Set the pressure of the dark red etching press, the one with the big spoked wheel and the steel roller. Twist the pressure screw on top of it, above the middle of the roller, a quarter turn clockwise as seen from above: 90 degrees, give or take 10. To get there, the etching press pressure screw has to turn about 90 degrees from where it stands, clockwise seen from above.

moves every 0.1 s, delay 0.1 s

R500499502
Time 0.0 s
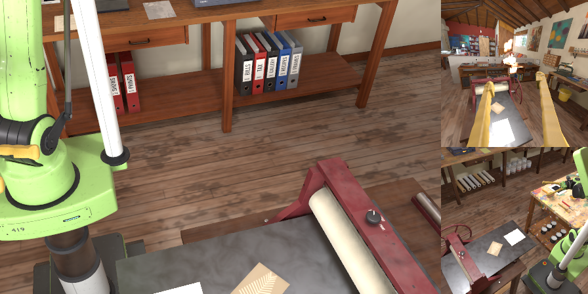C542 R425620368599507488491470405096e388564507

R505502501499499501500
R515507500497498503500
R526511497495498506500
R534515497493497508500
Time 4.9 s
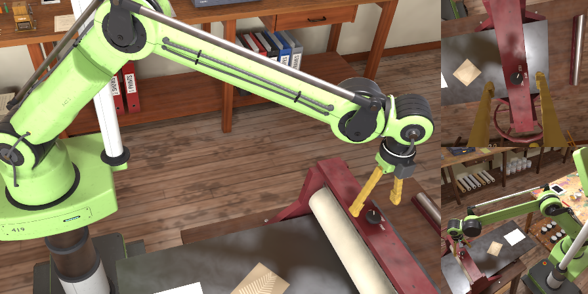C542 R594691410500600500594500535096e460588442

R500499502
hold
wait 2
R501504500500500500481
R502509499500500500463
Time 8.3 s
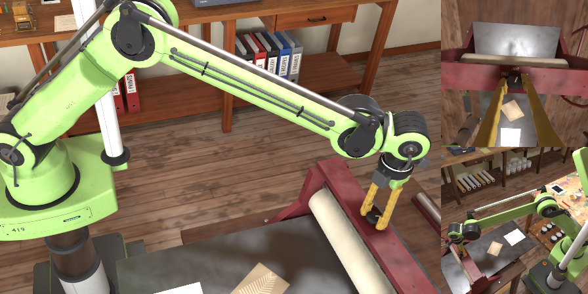C542 R596701409500600500549500413032e463591441

R498497502500508501500
R498497502500502500500
hold
hold
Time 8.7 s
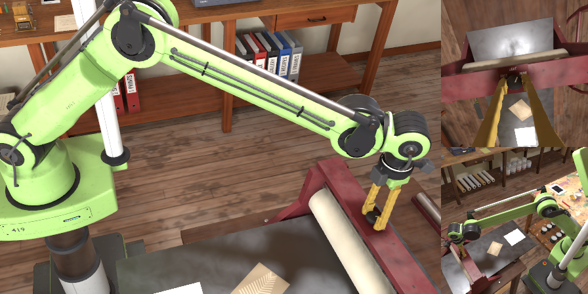C542 R596701409500600500535500406032e463591441

R498497502500500500515
hold
hold
hold
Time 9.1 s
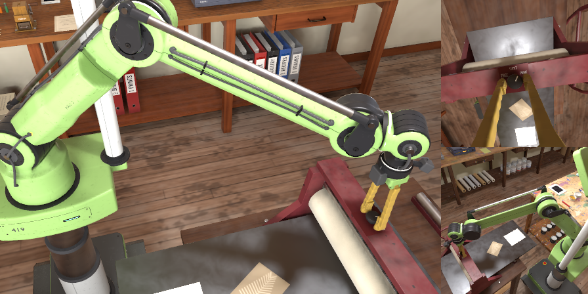C542 R596700410500600500535500406043e463591441

hold
hold
R500497501500500500540
R500491501500500500540
R500484501499500499540
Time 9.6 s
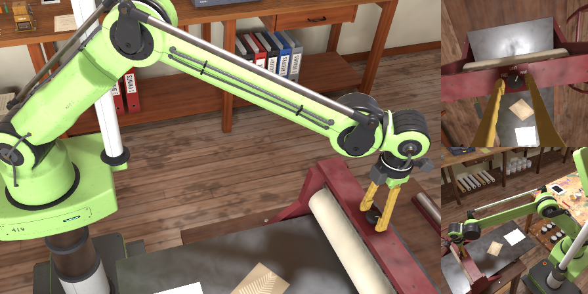C542 R596700409500600500535500406048e463591441

R500477501499500496540
R500475501498500492538
R500477501497500488500
R502479502497500484500
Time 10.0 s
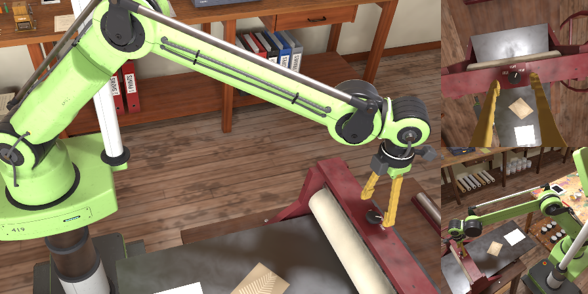C542 R596691409506600499535496406075e458586443

R502479501496500483500
R501478500496500483500
R502478501496500483500
R501477501496500483500
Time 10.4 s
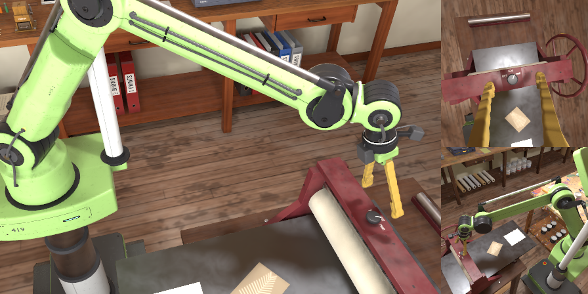C542 R597683409527596494533485407096e444575446

R501477501497500483500
R502477501497500483500
R502477500496500483500
R501478501496500484500
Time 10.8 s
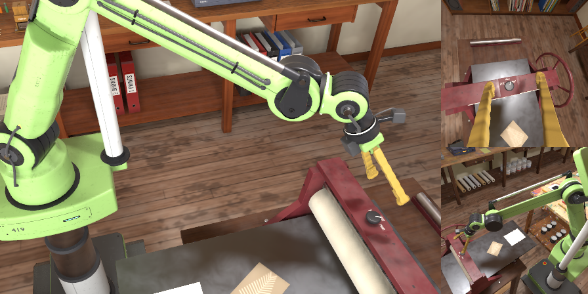C542 R598672409553584489526471408096e432568448

R500482502497500487500
R500487501498500491500
hold
hold
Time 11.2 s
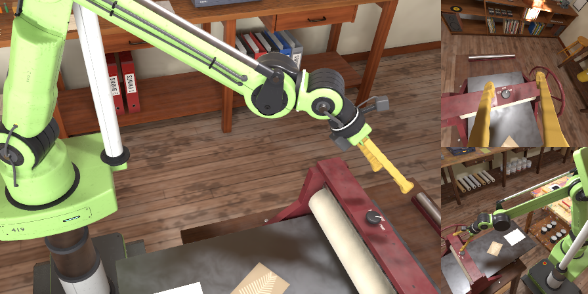C542 R598664409568572485520462410096e424564450

hold
hold
hold
R500499502
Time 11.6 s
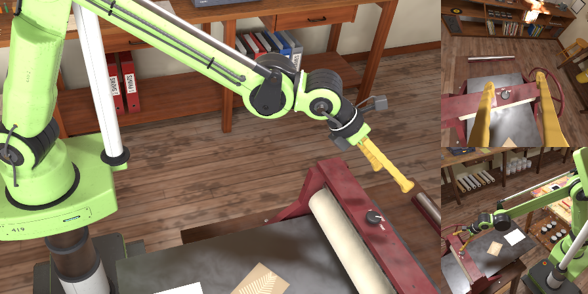C542 R598664409569571485520462410096e424564450

hold
hold
hold
hold
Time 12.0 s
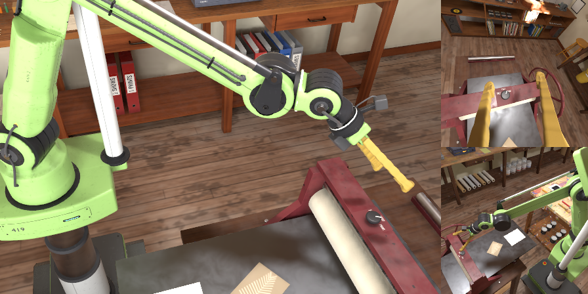C542 R598664409569571485520462410096e424564450

done
